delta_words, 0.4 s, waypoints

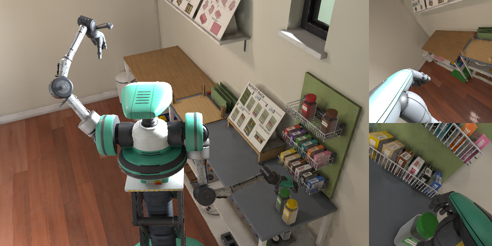R 478 1399 1245, 13 99 4, 95 -13 28, 73, tips 15 2 124, 21 90 126, 4 91 125, -13 91 122, -27 91 108. L -460 750 1648, 0 100 0, -1 0 -100, 96, tips 15 12 123, 21 -106 124, 4 -106 125, -13 -107 122, -28 -104 102. Base. Camera 1543, -2 60 80, 100 4 0

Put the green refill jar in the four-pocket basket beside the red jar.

R right 1 down 40 away 1 tipaway 0 open 1t500499500i500501500r500501500l500501500 L right 0 B500500500
